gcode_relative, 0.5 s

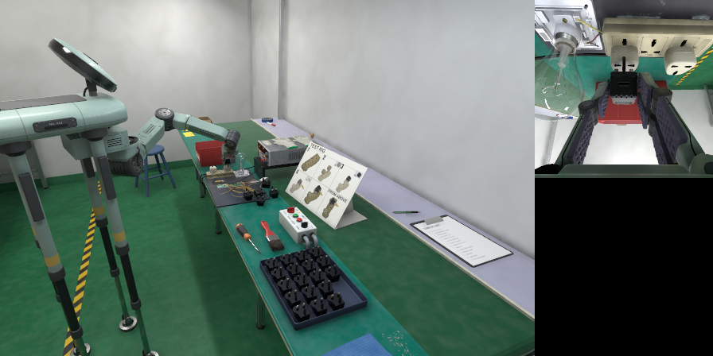R 817 90 107, 28 64 -72, -92 40 0, 35. Base. Camera -178 -1385 781, 60 68 -41, 75 -66 0

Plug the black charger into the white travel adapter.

G91 G1 X0.0 Y0.0 Z-9.4 A0.0 B0.0 C0.0 S0.0
